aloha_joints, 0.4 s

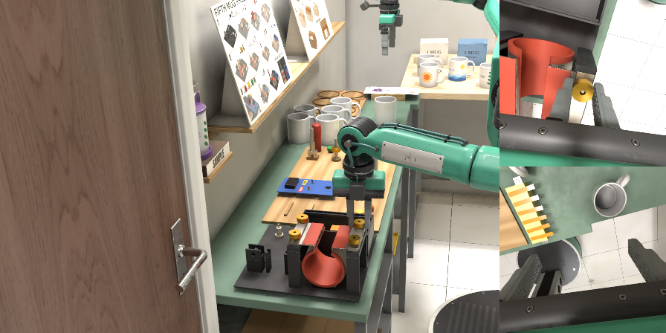R joints 136 64 -119 104 112 -98 37, 517 -396 307, 0 0 -100, 0 -100 0, 110. L joints 95 101 -90 113 92 -95 -69, 381 585 143, -1 -1 -100, -99 -14 1, 24. Torso joints 565. Base. Camera 69 1851 849, 38 -84 -39, -92 -38 -7
[1.657, 1.759, -1.569, 1.975, 1.603, -1.658, -1.208, 0.22, 2.376, 1.114, -2.082, 1.819, 1.947, -1.711, 0.643, 1.00, 0.565, 0.000, 0.000, 0.000]

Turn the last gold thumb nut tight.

[1.633, 1.757, -1.540, 1.975, 1.606, -1.662, -2.097, 0.17, 2.378, 1.113, -2.081, 1.816, 1.949, -1.714, 0.642, 1.00, 0.563, 0.000, 0.000, 0.000]
